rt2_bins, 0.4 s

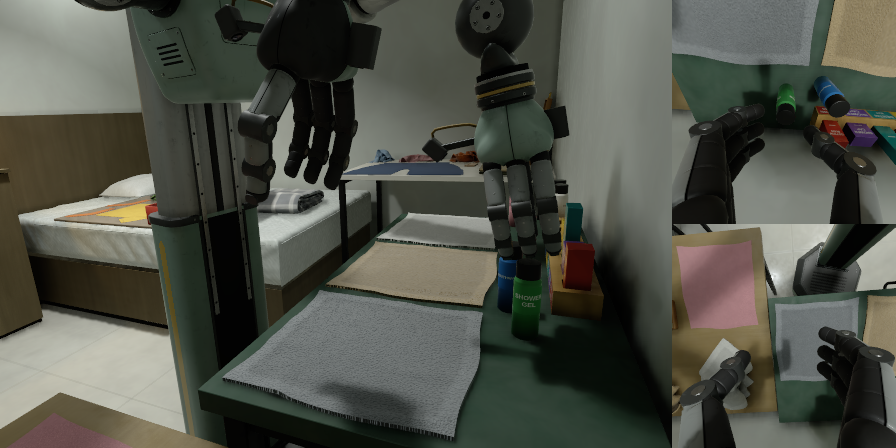R 420 -266 1070, -25 -7 -97, -26 97 0, 78, tips 0 -49 145, 23 47 147, 0 47 147, -23 47 147. L 571 -46 977, 19 5 -98, -26 97 -1, 45, tips 0 32 145, 23 -31 146, 0 -31 146, -23 -30 147. Base. Camera 695 -539 1121, -61 75 -25, 78 62 -5

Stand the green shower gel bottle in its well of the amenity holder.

0 128 128 128 128 128 128 95 128 128 128 128 128 128 128 128 128 128 128 128 129 128 102 128 128 128 165 128 128 128 128 128 128 128 128 128 128 128 128 128 128 128
